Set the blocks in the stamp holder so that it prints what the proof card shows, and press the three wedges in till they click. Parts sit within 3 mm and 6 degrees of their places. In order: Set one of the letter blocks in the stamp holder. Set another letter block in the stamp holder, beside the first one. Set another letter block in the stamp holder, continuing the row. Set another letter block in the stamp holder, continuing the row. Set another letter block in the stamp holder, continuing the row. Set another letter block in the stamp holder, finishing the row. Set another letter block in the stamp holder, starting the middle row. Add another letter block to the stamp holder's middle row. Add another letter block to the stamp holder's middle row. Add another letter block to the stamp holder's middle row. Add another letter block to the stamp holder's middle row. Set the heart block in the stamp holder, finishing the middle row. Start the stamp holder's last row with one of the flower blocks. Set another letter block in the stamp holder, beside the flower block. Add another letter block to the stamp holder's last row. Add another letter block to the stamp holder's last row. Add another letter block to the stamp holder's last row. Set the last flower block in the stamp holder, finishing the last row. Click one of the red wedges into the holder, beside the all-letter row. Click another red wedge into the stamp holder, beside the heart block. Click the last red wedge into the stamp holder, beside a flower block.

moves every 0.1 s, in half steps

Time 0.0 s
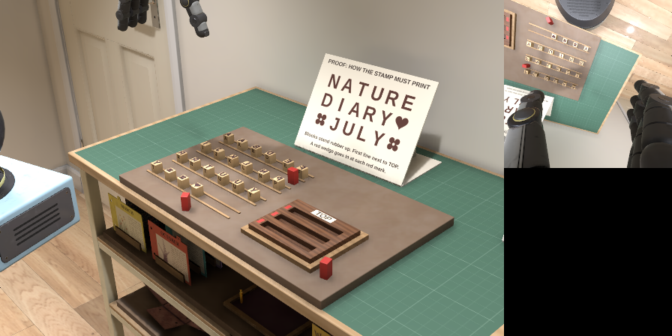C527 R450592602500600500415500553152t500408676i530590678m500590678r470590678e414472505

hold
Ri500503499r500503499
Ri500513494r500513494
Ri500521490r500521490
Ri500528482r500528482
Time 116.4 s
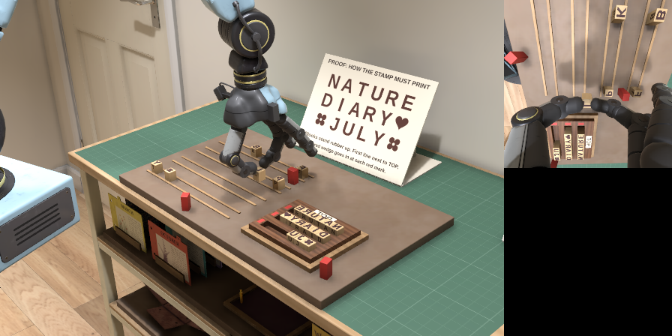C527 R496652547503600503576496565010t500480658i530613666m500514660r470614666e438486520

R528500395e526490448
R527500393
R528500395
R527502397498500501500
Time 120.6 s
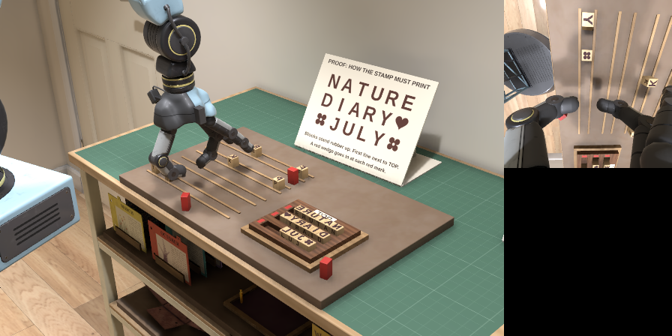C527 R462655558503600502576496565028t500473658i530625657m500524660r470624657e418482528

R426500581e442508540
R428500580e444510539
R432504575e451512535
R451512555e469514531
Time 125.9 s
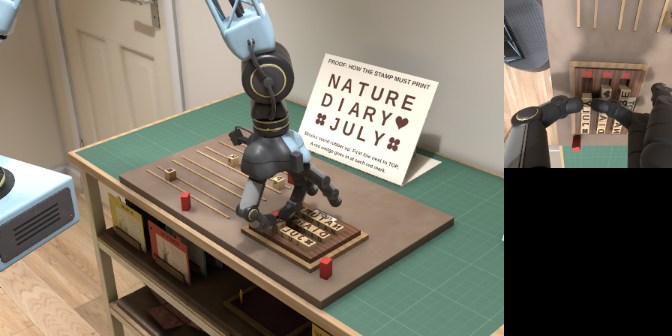C527 R504658512503600502576497565010t500480658i530613666m500514660r470612666e451486503

R501508497
R502506496
hold
hold
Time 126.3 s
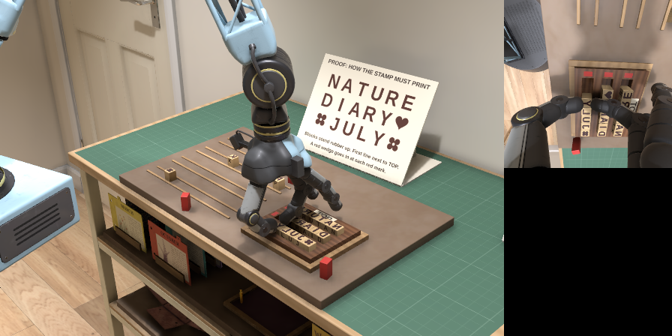C527 R504660511503600502576497565010t500480658i530613666m500514660r470612666e452487503

hold
Rt500501500
R500498500m500499500
R500496500t500499500m500501500
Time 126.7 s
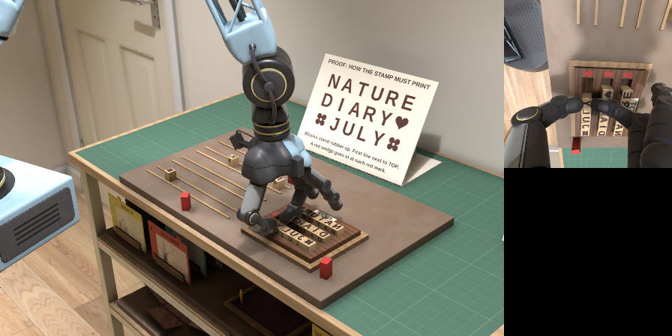C527 R504660511503600502576496565010t500480658i530613666m500514660r470612666e452487503

R498494501
R492486507t500498500m500502500
R483478519t500497500i500504497m500505500r500505497
R464480541t500494500i500508494m500508500r500508494
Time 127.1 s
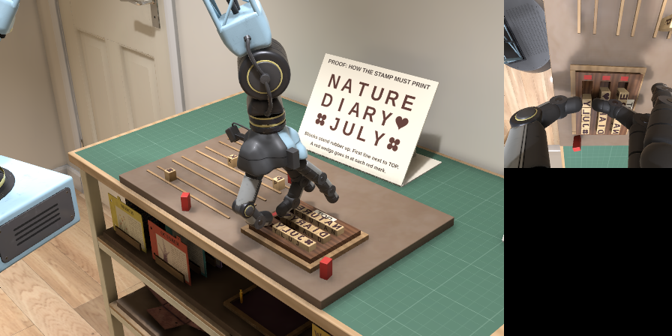C527 R502656514503600502576496565015t500478658i530614665m500517660r470615665e449485503

R443488562t500494500i500509492m500508500r500509493
R431494574t500496500i500508494m500506500r500508494
R431496576i500505496
R431500576r500503498
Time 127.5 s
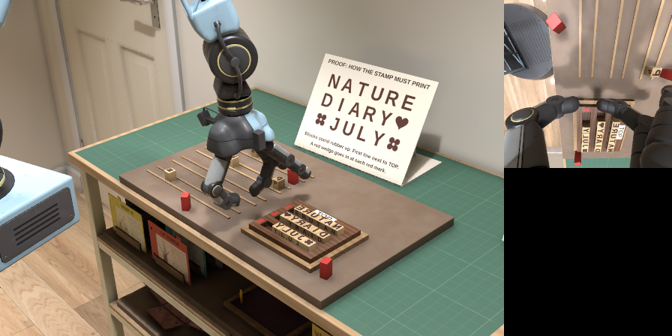C527 R487655529503600502576497565027t500474658i530624658m500524660r470624657e439482511

R432502578i500501499
R429500577
R429498577503500501500
R431498576i500503497
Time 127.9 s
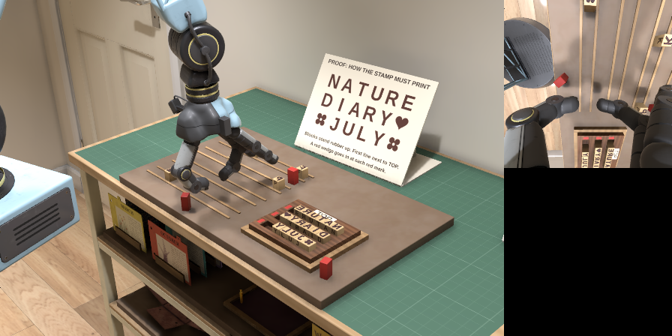C527 R472655546503600502576496565028t500473658i530621660m500524660r470624657e428481520

R431500576
R429500577
R431500576e446504542
R432502575
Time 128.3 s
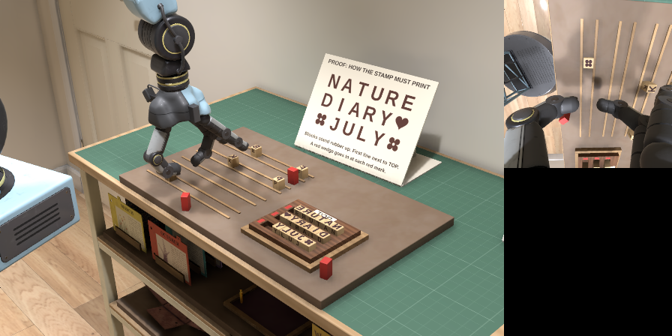C527 R457655562503600502576496565028t500473658i530622659m500524660r470624657e417482528

R437506571
R453512550
R471516530
R487512514
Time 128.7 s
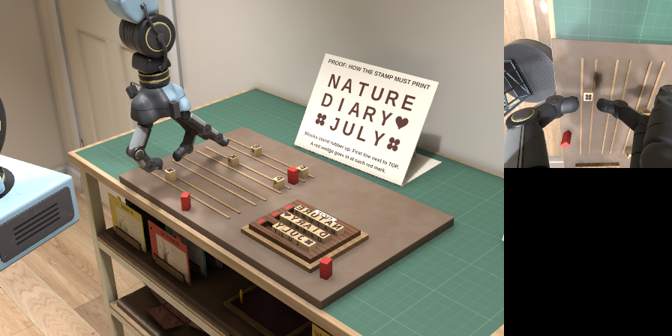C527 R448658571503600502576496565028t500473658i530622659m500524660r470624657e410484535

hold
hold
R502500499
hold
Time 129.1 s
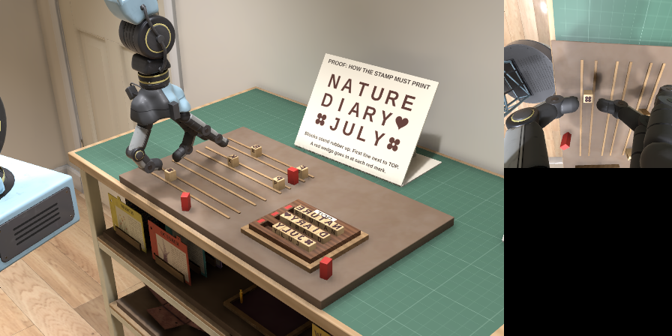C527 R448658572503600503576496565028t500473658i530622659m500524660r470624657e410485536

hold
R501508502t500504500i500503497m500497500
R503516501t500505500m500495500
R503520501t500505500
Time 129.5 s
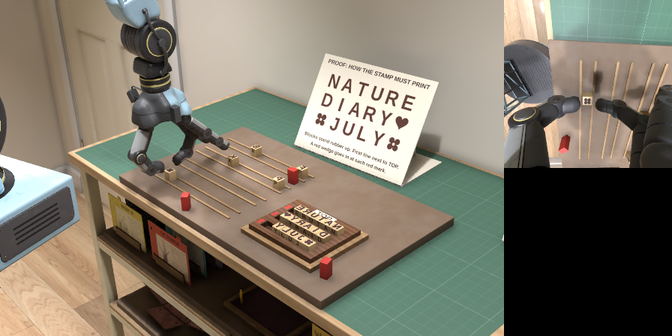C527 R448660572503600502576496565021t500476658i530622660m500521660r470624657e412486537

R503516501t500504500i500503497m500495500
R500508500t500503500m500495500
R500504500t500503500m500495500
Rt500503500m500495500
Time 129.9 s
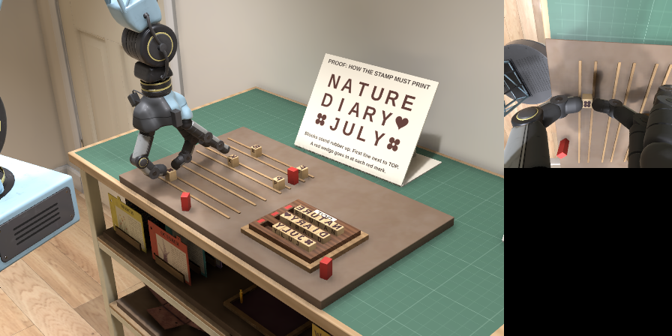C527 R448662572503600503576496565014t500479658i530621660m500517660r470624657e413487539

Rt500504500m500495500
Rt500500499m500498499
Ri500501499m500498498r500497502
Rt500500498i500499501r500496504
Rt500502499i500499501m500497499r500496504
R500496500i500499501m500498500r500493505
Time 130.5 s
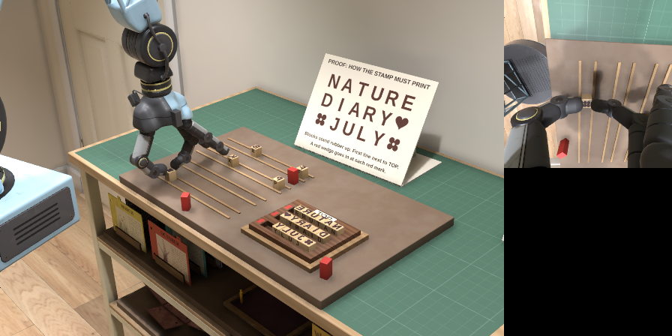C527 R448662572503600503576496565011t500480658i530619662m500514659r470621660e413487539

R502480496r500496503
R508462491i500499501r500499501
R531456466m500497499r500504497
R553462440
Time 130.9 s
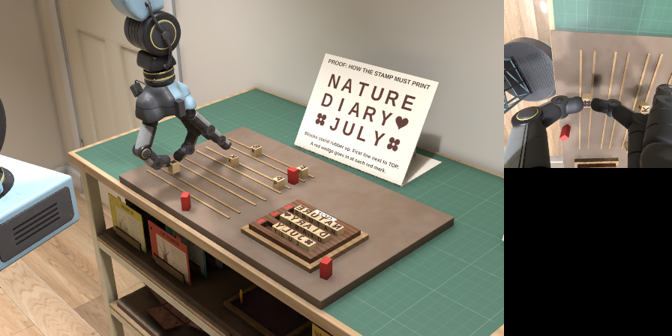C527 R453655567503600503576496565010t500481658i530618663m500514660r470616664e412483533

R571478423
R576494415
R578500414
R578500414
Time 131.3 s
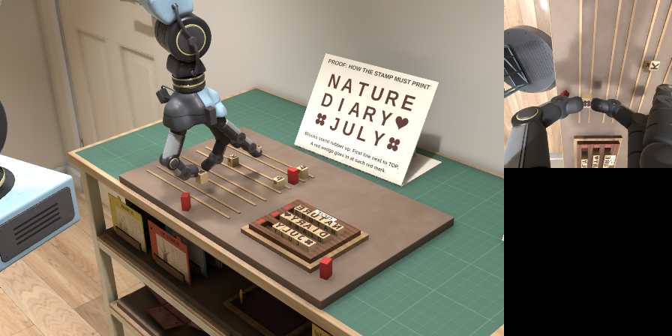C527 R469653550502600503576496565010t500481658i530618663m500514660r470618663e422480522

R576500415
R576502415
R577500417497500499500
R576500415e542508469
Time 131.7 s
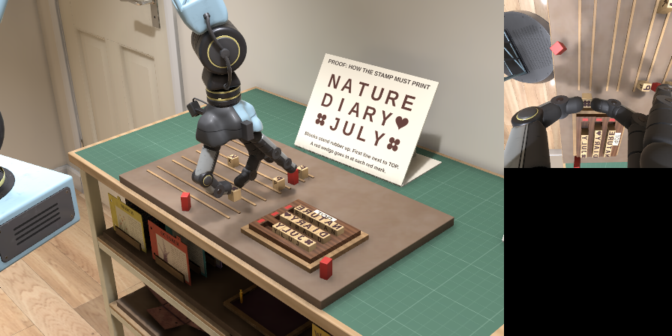C527 R486653532502600503575496566010t500481658i530618663m500514660r470618663e434481513

R574502416e544510468
R572504420e546510467
R557510438
R535516460
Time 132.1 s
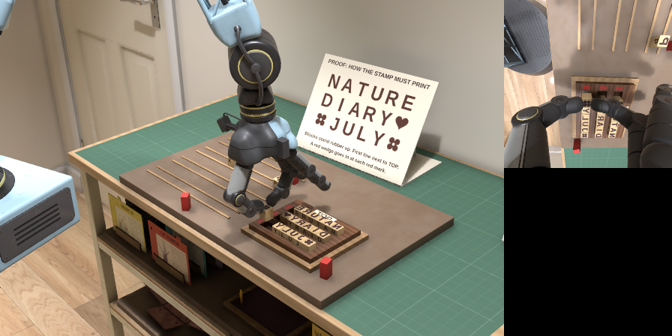C527 R499655517502600503576497565010t500481658i530618663m500514660r470618663e444483506

R515512482
hold
hold
hold
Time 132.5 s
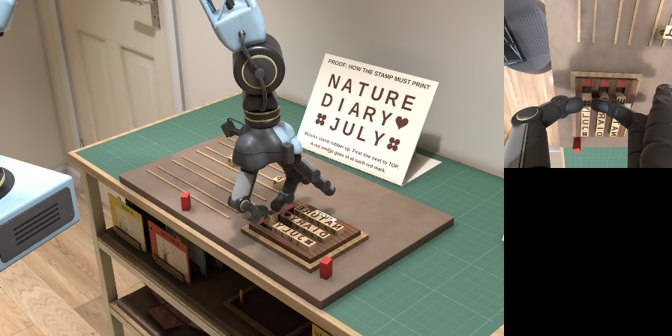C527 R500656515503600502576496565010t500481658i530618663m500514660r470618663e446484505

hold
R502504499
R501508497
R501512497
R502512499
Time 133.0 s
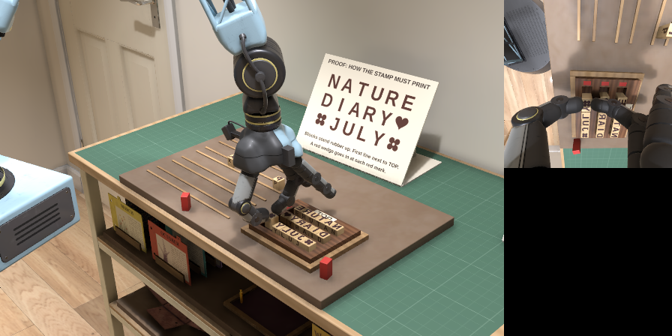C527 R501657515503600502576496565010t500481658i530618663m500514660r470618663e448485505

R500510500
R500510500
R499508498
R502506499
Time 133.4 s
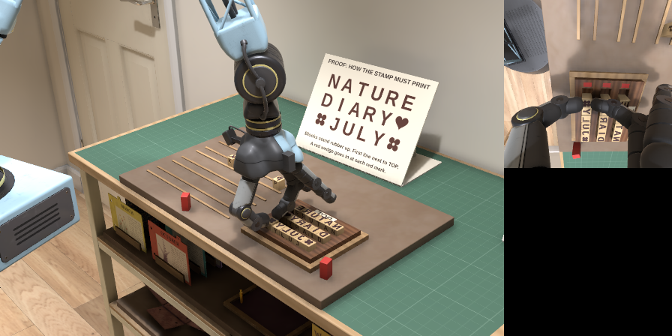C527 R501659515503600502576496565010t500481658i530618663m500514660r470618663e450486506

R502504499
R502502499
R501500497
hold
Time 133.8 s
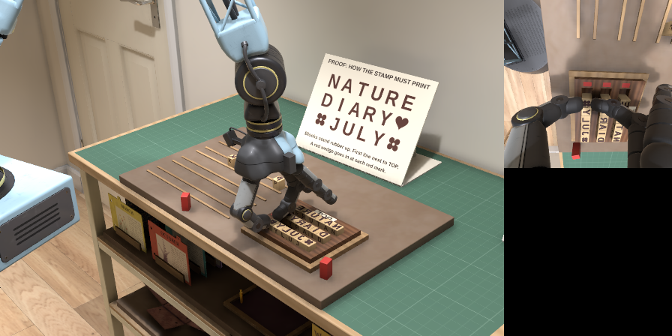C527 R501660515503600502576496565010t500480658i530618663m500514660r470618663e450486505

hold
hold
Rt500501500m500498499
R500498500t500501500m500499500
Rt500499500m500501500
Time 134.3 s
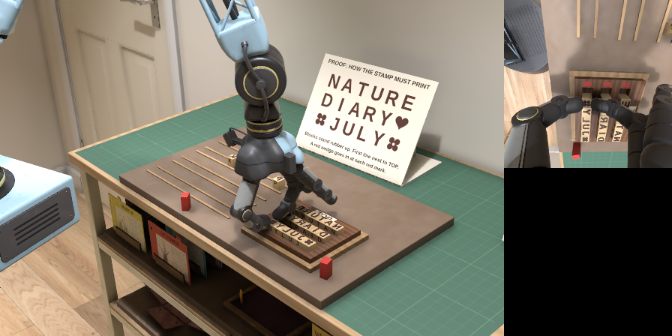C527 R501660515503600502576496565010t500480658i530618663m500514660r470618663e450486505

R501494502
R503484510500498500500t500498500m500502500
R506476522500496500500t500496500i500503498m500506500r500503498
R511478551500496500500t500493500i500504496m500509500r500505496
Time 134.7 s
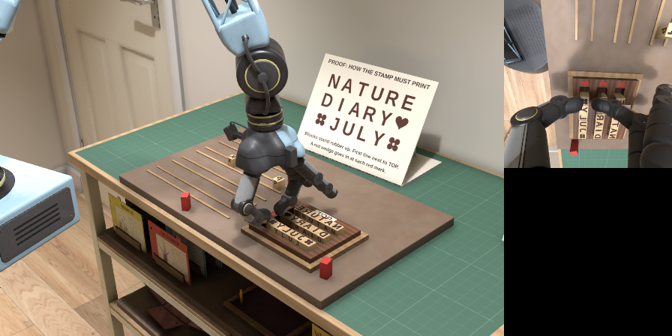C527 R502657517503600503575496566014t500479658i530619662m500516660r470618663e448485506

R518484577500496500500i500505495m500508500r500506495
R521494594500496500500t500496500
R524498599500496500500i500505496r500503497
R522500600500496500500i500508493r500502498
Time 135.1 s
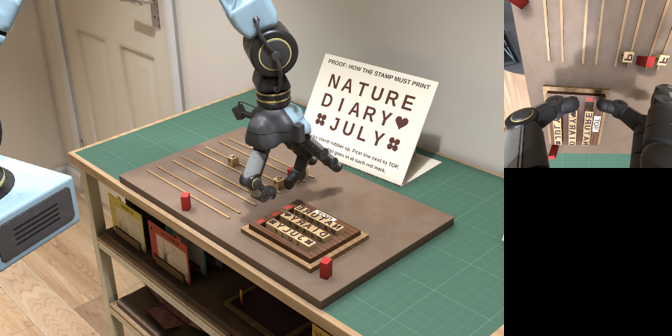C527 R506655535503600502573497568027t500473658i530619662m500524660r470623659e446488516

R522500600500494500500
R523500597i500504496r500504497
R522502591502496499500
R516506569502496499500r500502498
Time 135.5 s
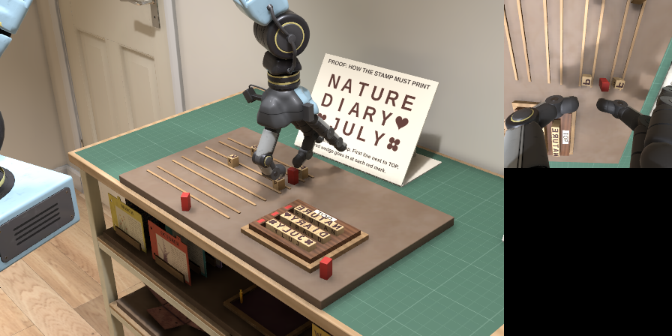C527 R510655556502600502571497571028t500473658i530623658m500524660r470624658e446493527

R510506545502496499500i500503497
R506504522
R502500508
hold
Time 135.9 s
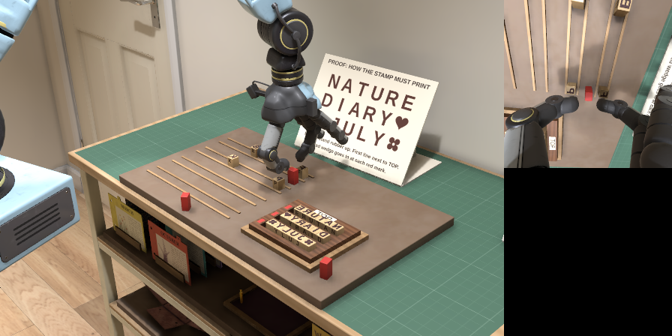C527 R512656562502600502569497572028t500473658i530622659m500524660r470625657e446496530

hold
R501508502500502500500t500502500i500502498m500498500
R501516506500504500500t500505500m500495500
R501520506t500505500
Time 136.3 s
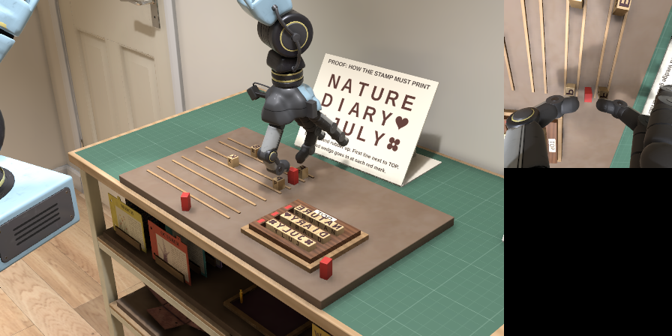C527 R512657563502600502570497571025t500474658i530622660m500523660r470625657e447497531

R501516502t500505500m500495500
R500508500m500495500
R500502500t500503500m500495500
Rt500503500m500495500
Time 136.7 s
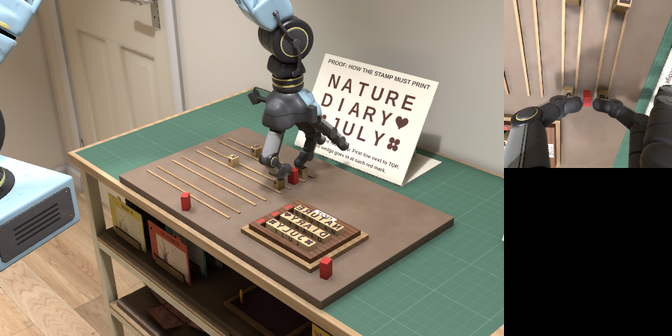C527 R512659563502600502571497571014t500479658i530621660m500517660r470625657e448498532

Rt500504500m500494500
Rt500504500m500495500
Rt500505499m500494499
Rt500501498m500498498
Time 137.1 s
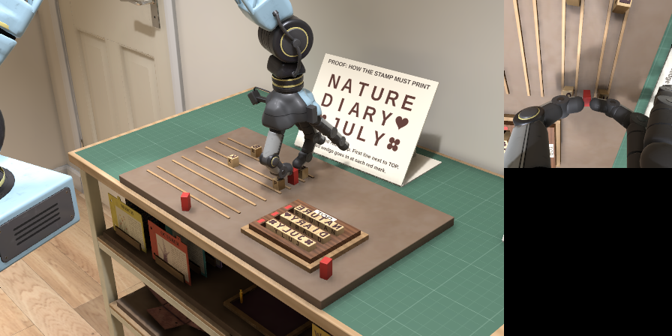C527 R512659563502600502571497571008t500482659i530621660m500513661r470625657e448498532

Ri500500499m500497497r500495504
Ri500499501m500497498r500493506
R500494500t500501499i500498501m500497499r500493506
R499484498500494500500r500493506
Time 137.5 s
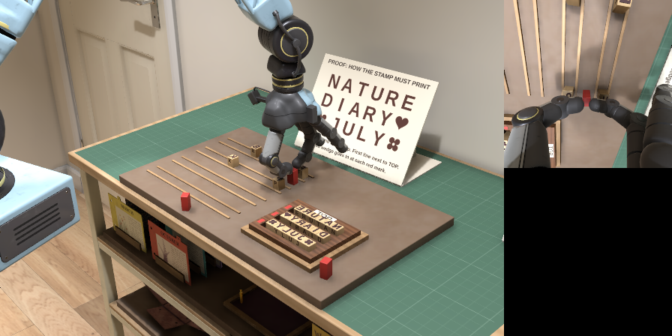C527 R512659563502600502571497571007t500481658i530619662m500512660r470619662e448498532

R500470496500472500500e491482480
R499462489500450500500i500495503r500497502e495476464
R499462470500440500500i500495504r500500499e503472448
R498468453500438500500
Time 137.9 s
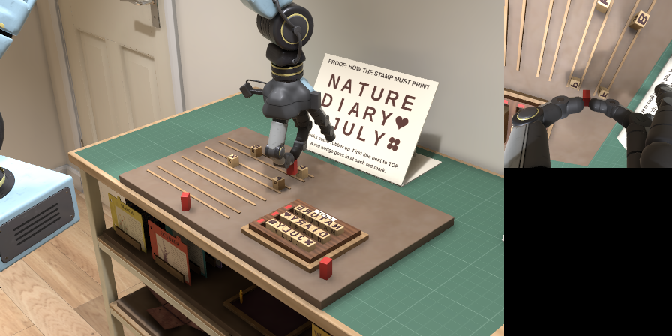C527 R512652560502600503545496589007t500481658i530615664m500511660r470614666e447493524

R497480442500438500500r500498501
R495492438498438501500
R496498436498438501500
R495500434499438503500
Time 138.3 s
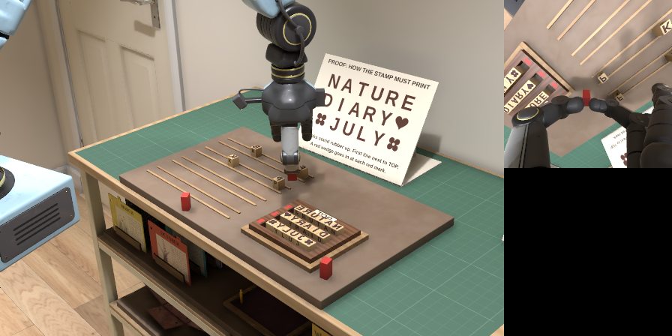C527 R511649547501600503500497600007t500481658i530613666m500511660r470613666e450488511

R495500434499438503500
R497500437500438500500
R496502445500438500500
R497504454500442500500
